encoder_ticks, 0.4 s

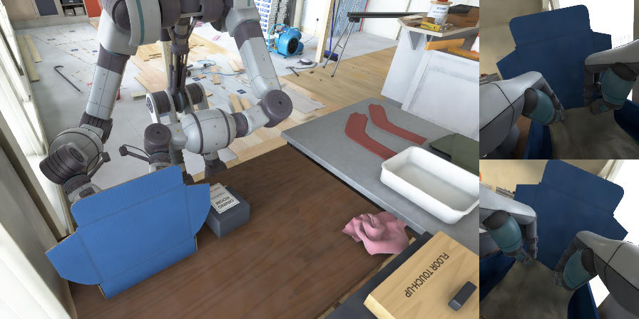R joints 5 21 32 116 57 -58 -18, 554 -477 92, 39 21 -90, 92 -1 39, 0, tips 21 42 154, 25 62 154, 9 55 84. L joints 68 -3 -92 96 -14 -81 104, 559 -390 94, 37 -37 -85, -92 0 -40, 0, tips 21 -48 155, 24 -68 156, 9 -56 79. Torso joints 508. Base. Camera 1116 -518 736, -63 47 -61, 58 82 3
2100,2289,2409,3373,2699,1391,1839,0,21,42,154,25,62,154,9,55,84,2821,2018,999,3136,1891,1125,3227,0,21,-48,155,24,-68,156,9,-56,79,508,0,0,2048

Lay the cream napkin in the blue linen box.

2122,2278,2389,3328,2710,1441,1791,0,22,48,152,26,57,152,9,55,84,2823,2020,986,3091,1855,1167,3250,0,22,-64,150,26,-53,151,9,-56,79,508,0,0,2048
